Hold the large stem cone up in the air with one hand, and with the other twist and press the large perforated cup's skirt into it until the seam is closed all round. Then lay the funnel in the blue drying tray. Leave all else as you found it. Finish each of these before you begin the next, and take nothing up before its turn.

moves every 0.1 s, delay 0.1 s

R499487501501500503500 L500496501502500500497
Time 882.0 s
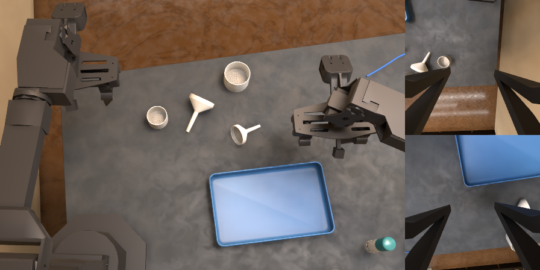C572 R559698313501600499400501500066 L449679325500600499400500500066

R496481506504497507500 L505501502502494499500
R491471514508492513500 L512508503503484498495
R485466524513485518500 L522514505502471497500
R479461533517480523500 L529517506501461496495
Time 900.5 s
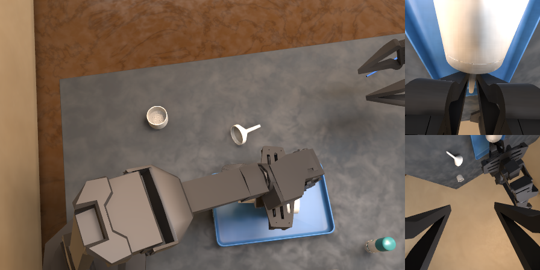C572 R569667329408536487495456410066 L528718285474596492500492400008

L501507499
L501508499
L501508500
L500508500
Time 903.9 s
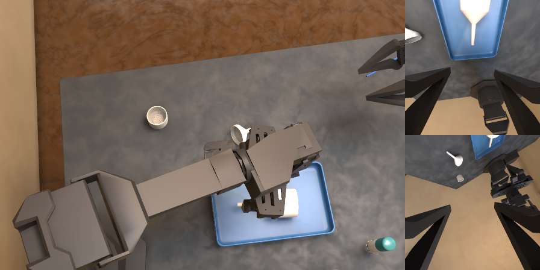C572 R569667329408536487495456410066 L519692287471595491499490401066

hold
hold
hold
hold
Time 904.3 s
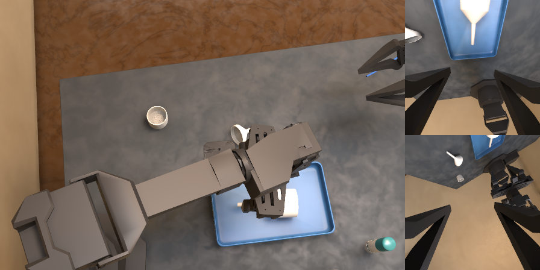C572 R569667329408536487495456410066 L519692287471595491499490401066

hold
hold
hold
hold
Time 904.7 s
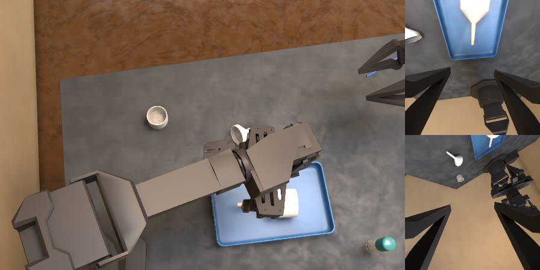C572 R569667329408536487495456410066 L519692287471595491499490400066

done
